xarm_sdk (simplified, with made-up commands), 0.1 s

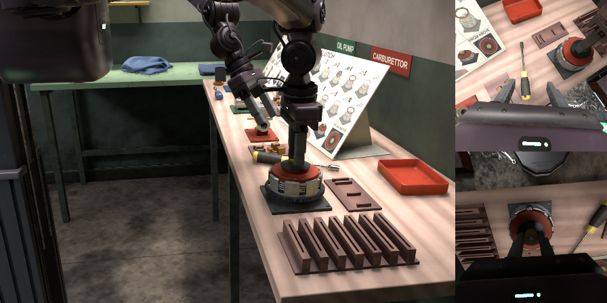R 528 -134 70, 0 0 -100, -1 100 0, 30. L 507 62 104, 44 -31 -84, -58 -81 0, 66. Base. Camera 284 -906 388, 12 93 -36, 99 -13 -1
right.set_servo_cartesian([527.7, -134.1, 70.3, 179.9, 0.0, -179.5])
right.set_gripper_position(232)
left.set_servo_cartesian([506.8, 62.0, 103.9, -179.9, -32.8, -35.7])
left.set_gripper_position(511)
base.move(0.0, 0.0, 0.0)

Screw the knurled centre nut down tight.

right.set_servo_cartesian([527.6, -134.4, 71.5, 179.9, 0.0, -185.0])
right.set_gripper_position(340)
left.set_servo_cartesian([506.9, 61.8, 103.9, -179.9, -32.8, -35.7])
base.move(0.1, 0.1, 0.0)
